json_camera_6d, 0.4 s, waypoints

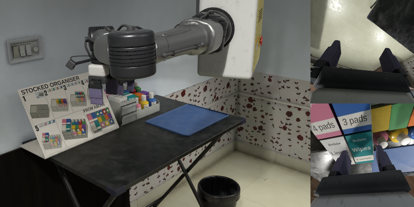R -149 -65 1905, 1 95 33, 67 -25 70, 61. L -155 -25 1167, 1 94 33, 32 -31 89, 94. Base. Camera 1467, -1 -94 -33
{"right": {"position": [-0.149, -0.065, 1.905], "rotation": [-0.746, -0.207, 0.633, 0.666, -0.253, 0.702], "gripper": 0.061}, "left": {"position": [-0.155, -0.025, 1.167], "rotation": [-0.946, -0.099, 0.308, 0.324, -0.312, 0.893], "gripper": 0.094}, "base": [0.000, 0.000, 0.000]}

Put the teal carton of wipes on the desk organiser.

{"right": {"position": [-0.099, -0.091, 1.875], "rotation": [-0.745, -0.206, 0.634, 0.667, -0.254, 0.701], "gripper": 0.094}, "left": {"position": [-0.155, -0.025, 1.168], "rotation": [-0.946, -0.099, 0.308, 0.324, -0.312, 0.893], "gripper": 0.094}, "base": [0.000, 0.000, 0.000]}
